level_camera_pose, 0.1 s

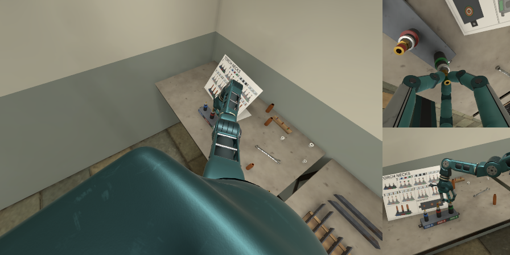R 193 683 502, 17 97 -17, 71 -24 -66, 7, tips 0 -12 152, 10 6 152, -10 6 152. Base. Camera 817, 0 85 53, 100 0 0
R548671375517597483571476434007t500500500i500500500m500500500 B500500500

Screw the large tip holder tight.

R549671376508597477531476408000t500507497i490494495m510494494
